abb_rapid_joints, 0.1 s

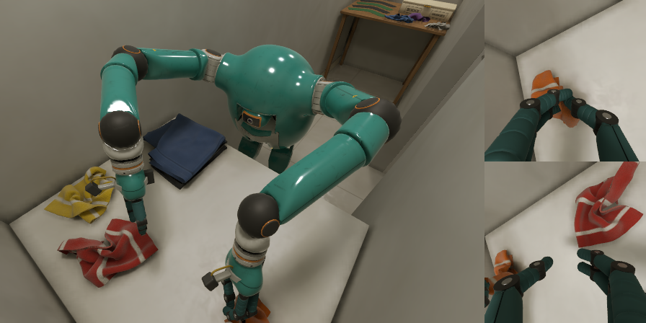R joints 136 47 -94 68 -77 70 -9, 690 -68 983, 36 14 -92, -46 -83 -31, 36, tips 0 -27 146, 12 26 146, -12 26 146. L joints 142 54 -120 68 -72 54 -86, 742 213 952, 48 3 -88, -50 -81 -30, 0, tips 0 5 144, 12 2 144, -12 -8 147. Torso joints 365. Base. Camera 796 250 1490, -59 -28 -76, -45 89 2
T_ROB_R: MoveAbsJ [135.9,47.5,-94.1,67.9,-76.8,69.7,-9.4], vmax, fine, tool0;
T_ROB_R: g_MoveTo 36.0;
T_ROB_R: Set_thumb [0.0,-27.2,145.6];
T_ROB_R: Set_index [11.5,25.8,146.2];
T_ROB_R: Set_middle [-11.5,26.1,146.4];
T_ROB_L: MoveAbsJ [142.2,54.0,-120.3,68.0,-72.2,53.9,-86.3], vmax, fine, tool0;
T_ROB_L: g_MoveTo 0.0;
T_ROB_L: Set_thumb [0.0,5.4,144.3];
T_ROB_L: Set_index [11.5,2.4,143.6];
T_ROB_L: Set_middle [-11.5,-7.9,147.0];
Set_torso [365.2];
Set_base [0.0,0.0,0.0];

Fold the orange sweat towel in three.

T_ROB_R: g_MoveTo 35.7;
T_ROB_R: Set_thumb [0.0,-27.6,145.8];
T_ROB_R: Set_index [11.5,25.4,146.2];
T_ROB_R: Set_middle [-11.5,26.5,146.2];
T_ROB_L: MoveAbsJ [144.2,55.5,-119.4,70.6,-71.1,55.0,-84.0], vmax, fine, tool0;
T_ROB_L: Set_thumb [0.0,-19.7,128.2];
T_ROB_L: Set_index [11.5,16.4,134.8];
T_ROB_L: Set_middle [-11.5,15.4,134.6];
